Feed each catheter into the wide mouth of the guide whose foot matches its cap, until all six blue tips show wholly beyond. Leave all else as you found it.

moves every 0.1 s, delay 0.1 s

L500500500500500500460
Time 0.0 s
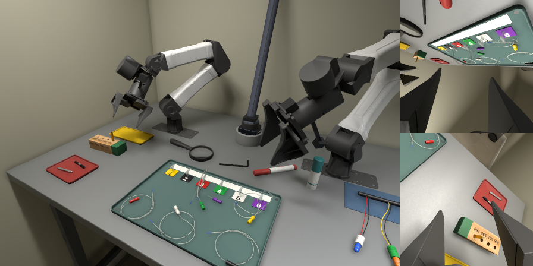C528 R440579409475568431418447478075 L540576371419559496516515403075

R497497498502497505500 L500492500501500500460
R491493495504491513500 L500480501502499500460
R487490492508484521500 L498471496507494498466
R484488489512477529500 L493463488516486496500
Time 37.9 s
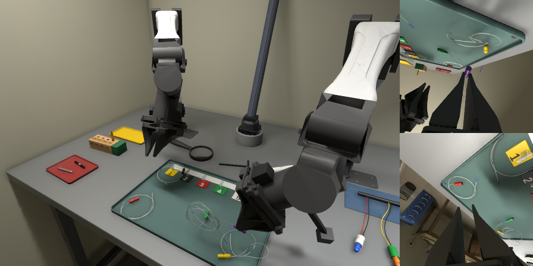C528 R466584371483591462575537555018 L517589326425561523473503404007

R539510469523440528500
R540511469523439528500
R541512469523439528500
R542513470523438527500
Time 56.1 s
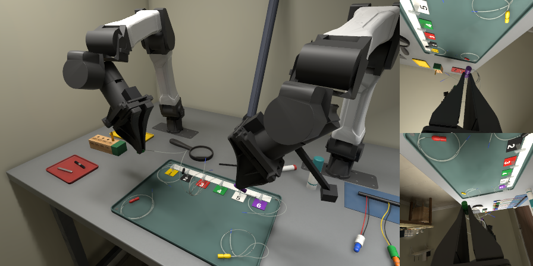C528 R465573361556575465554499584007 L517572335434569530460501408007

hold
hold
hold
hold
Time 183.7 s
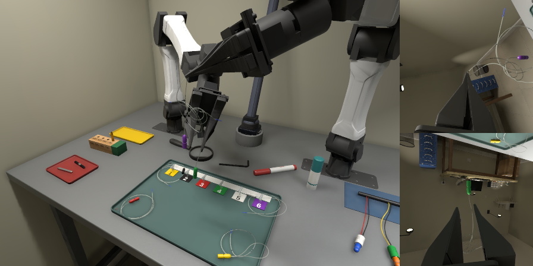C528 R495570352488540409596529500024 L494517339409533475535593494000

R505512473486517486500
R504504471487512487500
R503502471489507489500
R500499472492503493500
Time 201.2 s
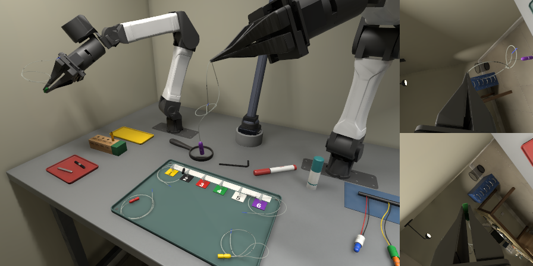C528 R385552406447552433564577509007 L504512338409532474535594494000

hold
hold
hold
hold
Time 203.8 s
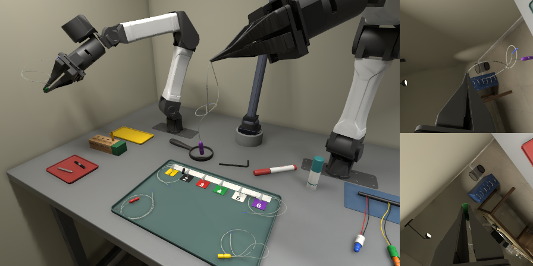C528 R385552406447552433563577509007 L504512338409532474534594494000

R502499498 L498503503503501499500
R510495497499501496500 L502506501500501500500
R521492494498503493500 L506511500498501501500
R535492489496504487500 L507518498
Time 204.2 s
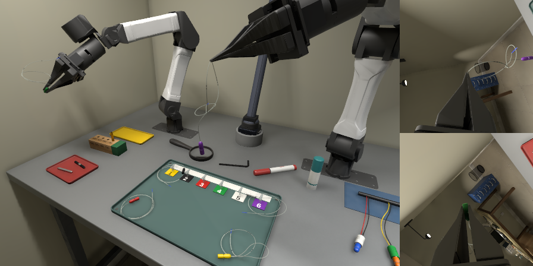C528 R386553406448552433564576509007 L504512338409532474535594494000

R547492483496505483500 L506524498497501501500
R555496478497506478500 L504520496
R560503474499507474500 L503516495
R564509472501508472500 L502514495
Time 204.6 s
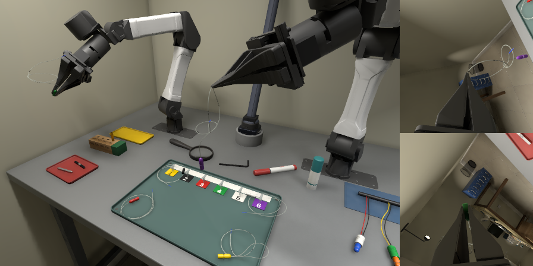C528 R398553398457557430574566508007 L505523337410536474538592497000

R567513474503509470500 L502515495
R567515476505511471500 L502515494
R566517476507513472500 L502515494
R566517476509514473500 L499521492495501504500
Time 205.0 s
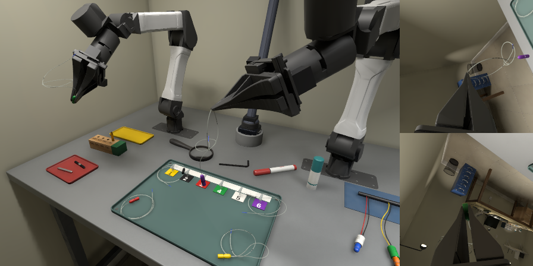C528 R417554387472566430588547508007 L505532335410536474538592496000

R565516475510514475500 L496528491497501502500
R564514475511515478500 L496530491
R563513475512516480500 L496532491
R564514474513516482500 L497535490
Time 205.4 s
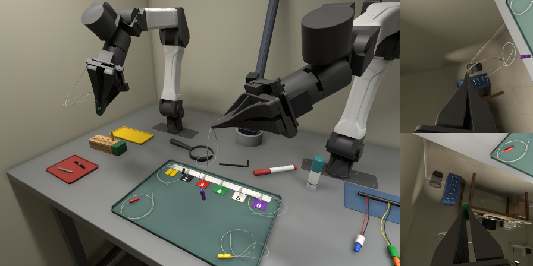C528 R438558377485575436596526507007 L505539334410535474538592496000

R563514473513517484500 L497536490
R561514473514517486500 L498535490
R560515474514517488500 L498533491
R558517475513516491500 L498532491
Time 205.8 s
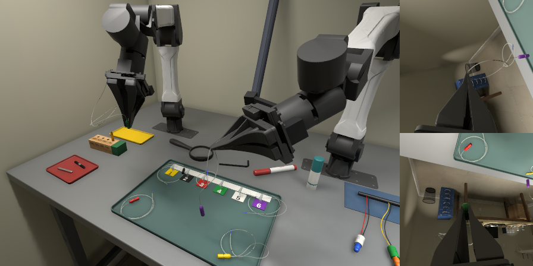C528 R458561366493583445599510502007 L504549333411536474538592496000

R555520478512515493500 L498533492
R551525477509514495500 L498533492
R547530475505512496500 L499533492
R541538481504511498500 L499531492
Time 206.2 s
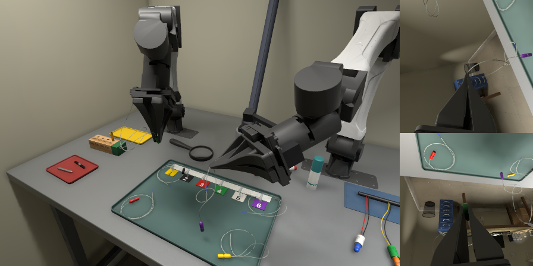C528 R475566358496588453600502495007 L504557331410536474538592496000

R536545487504509500500 L500528493
R532547488 L500525493
R528549490 L500522494
R522547492 L501517495
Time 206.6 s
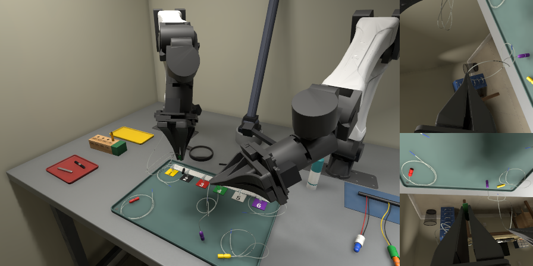C528 R487576355495590458600501491007 L504565330410536474538592496000

R517540491
R511527489
hold
R502512491
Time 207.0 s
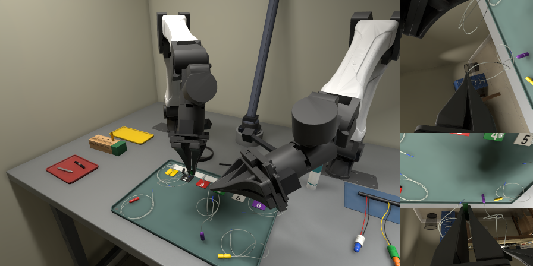C528 R492586355494591459599501489007 L504566329410534473537593495000

hold
hold
hold
hold
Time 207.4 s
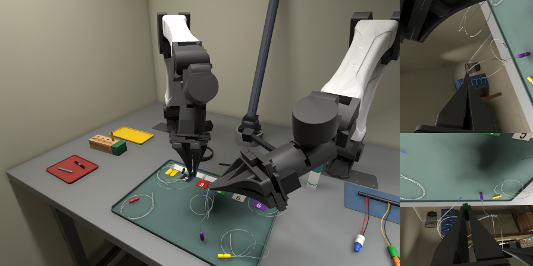C528 R492585354494590457599501488007 L504566329410534473536593494000

hold
hold
hold
hold
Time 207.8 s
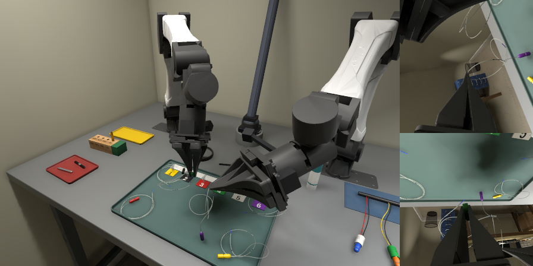C528 R492585354494590457599501488007 L504566329410534473536593494000

hold
hold
hold
hold
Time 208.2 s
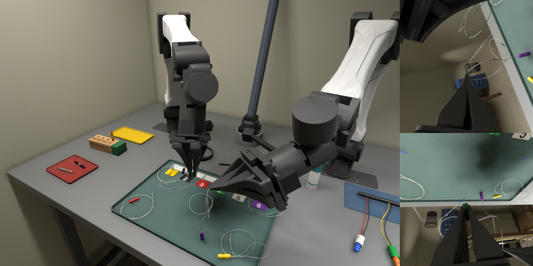C528 R492585354494590457599501488007 L504566329410534473536593494000

hold
hold
hold
hold
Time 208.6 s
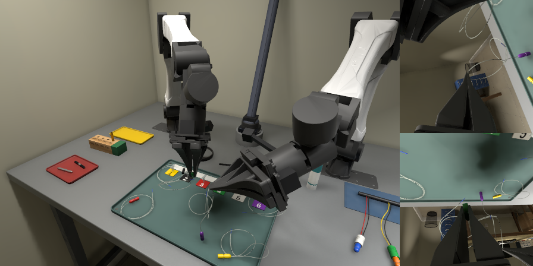C528 R492585354494590457599501488007 L504566329410534473536593494000

hold
hold
hold
hold
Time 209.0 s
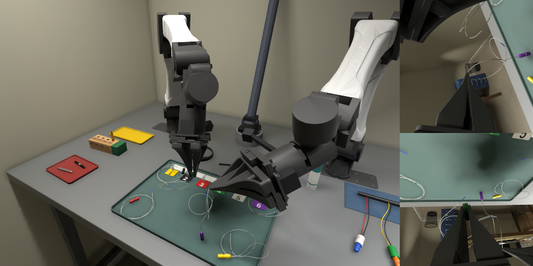C528 R492585354494590457599501488007 L504566329410534473536593494000

hold
hold
hold
hold
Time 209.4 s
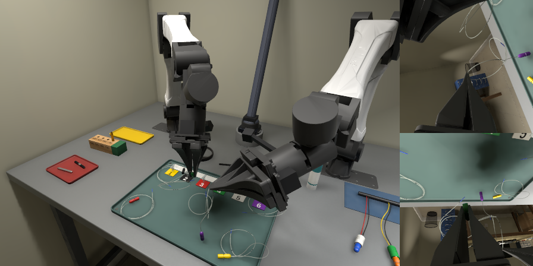C528 R492585354494590457599501488007 L504566329410534473536593494000

hold
hold
hold
hold
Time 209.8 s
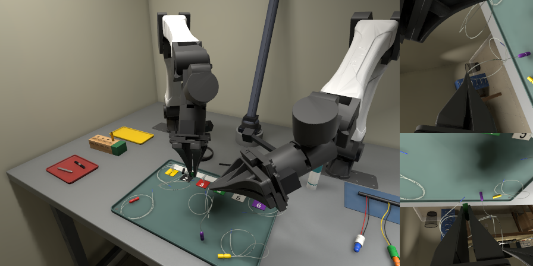C528 R492585354494590457599501488007 L504566329410534473536593494000

hold
hold
hold
hold
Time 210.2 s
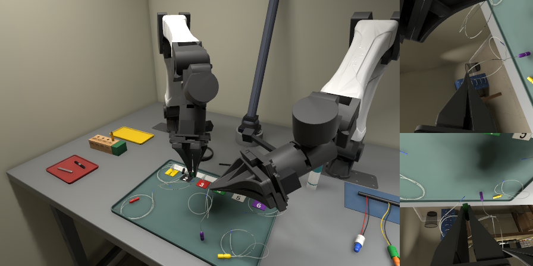C528 R492585354494590457599501488007 L504566329410534473536593494000

hold
hold
hold
hold
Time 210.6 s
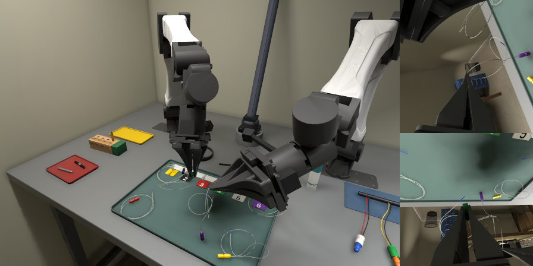C528 R492585354494590457599501488007 L504566329410534473536593494000

hold
hold
hold
hold
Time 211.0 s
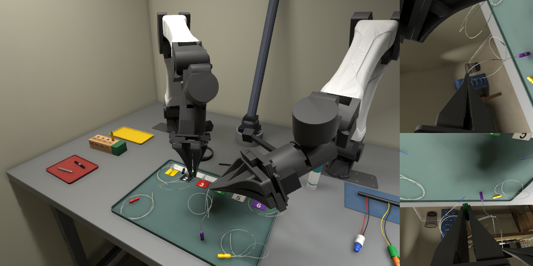C528 R492585354494590457599501488007 L504566329410534473536593494000

hold
hold
hold
hold
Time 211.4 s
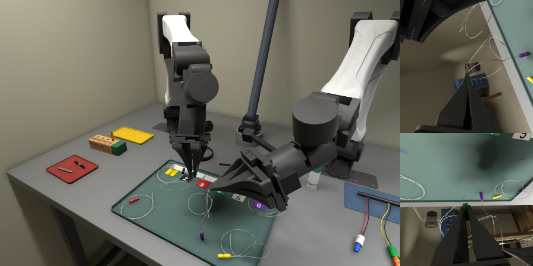C528 R492586354494590457599501488007 L504566329410534473536593494000

hold
hold
hold
hold
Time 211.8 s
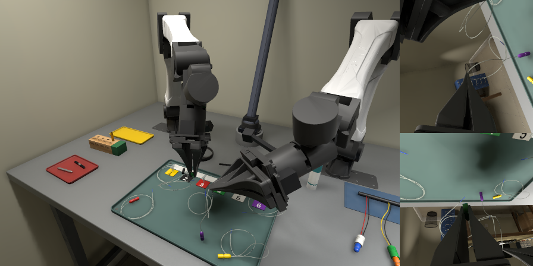C528 R492586354494590457599501488007 L504566329410534473536593494000

hold
hold
hold
hold
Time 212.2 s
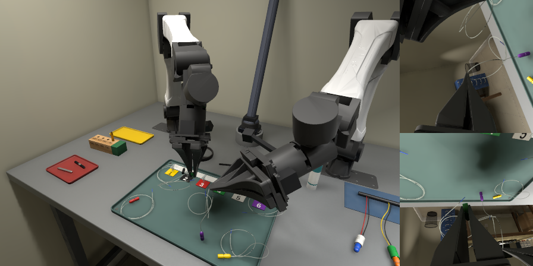C528 R492586354494590457599501488007 L504566329410534473537593494000

hold
hold
hold
hold
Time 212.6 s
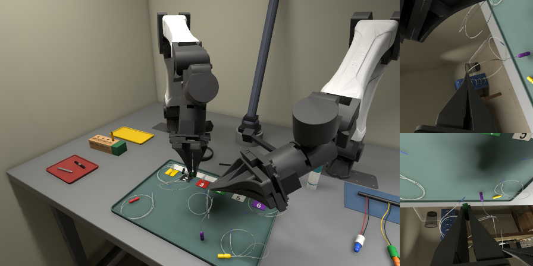C528 R492586354494590457599501488007 L504566329410534473537593494000

hold
hold
hold
hold
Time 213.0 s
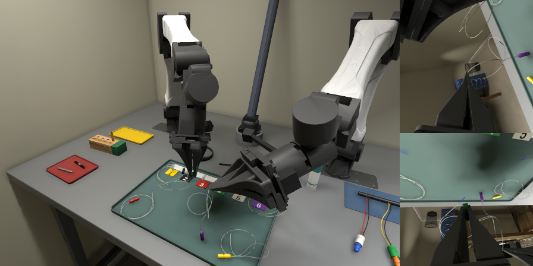C528 R492586354494590457599501488007 L504566329410534473537593494000

hold
hold
hold
hold
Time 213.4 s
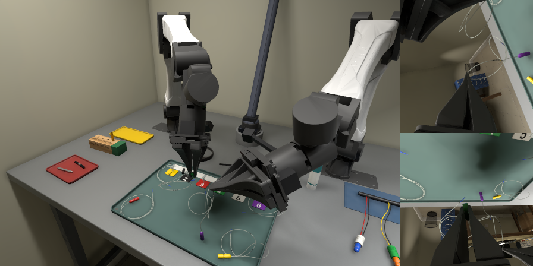C528 R492586354494590457599501488007 L504566329410534473537593494000

hold
hold
hold
hold
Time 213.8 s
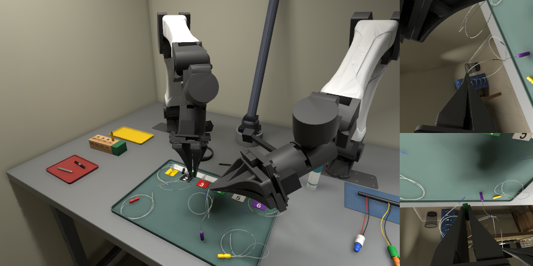C528 R492586354494590457599501488007 L504566329410534473537593494000

hold
hold
hold
hold
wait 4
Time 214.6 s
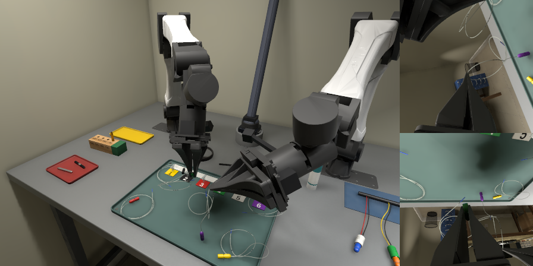C528 R492586354494590457599501488007 L504566329410534473537593494000

hold
hold
hold
hold
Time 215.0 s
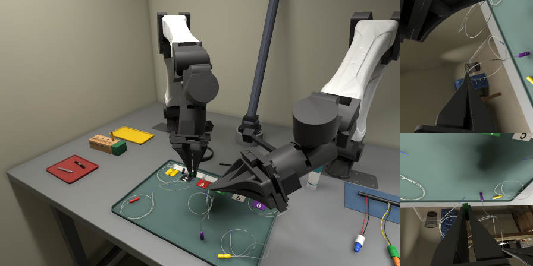C528 R492586354494590457599501488007 L504566329410534473537593494000

hold
hold
hold
hold
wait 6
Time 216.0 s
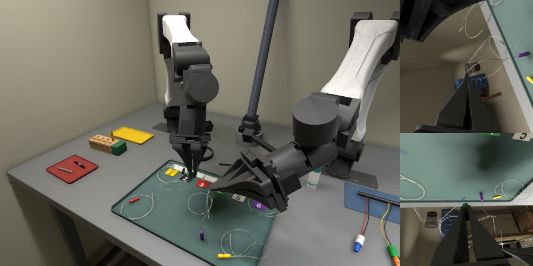C528 R492586354494590457599501488007 L504566329410534473537593494000

hold
hold
hold
hold
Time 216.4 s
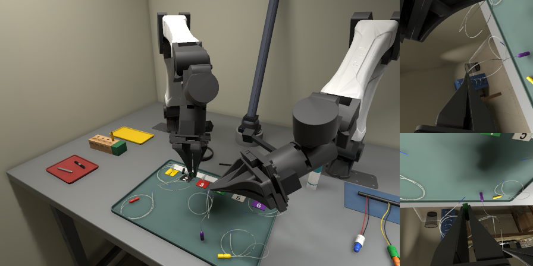C528 R492586354494590457599501488007 L504566329410534473537593494000

hold
hold
hold
hold
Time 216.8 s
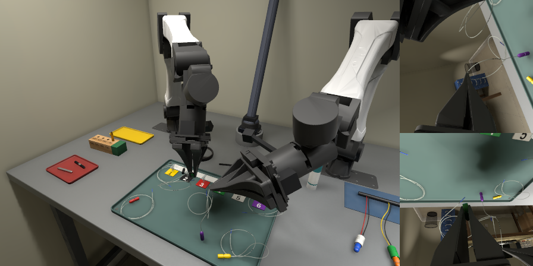C528 R492586354494590457599501488007 L504566329410534473537593494000

hold
hold
hold
hold
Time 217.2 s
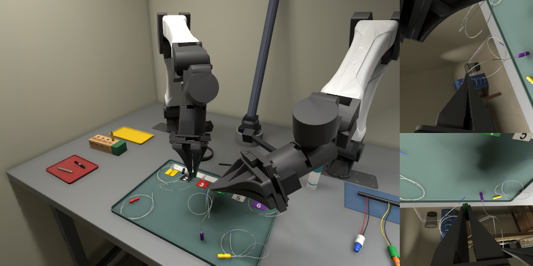C528 R492586354494590457599501488007 L504566329410534473537593494000

hold
hold
hold
hold
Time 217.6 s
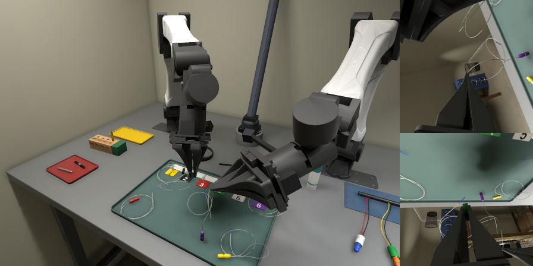C528 R492586354494590457599501488007 L504566329410534473537593494000

hold
hold
hold
hold
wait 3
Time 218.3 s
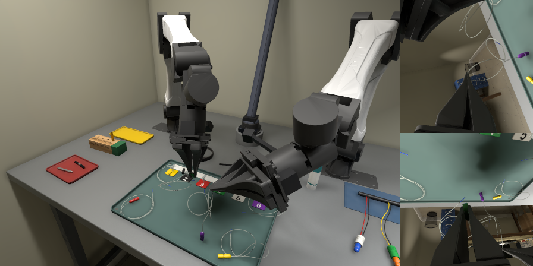C528 R492586354494590457599501488007 L504567329410534473537593494000

hold
hold
hold
hold
hold
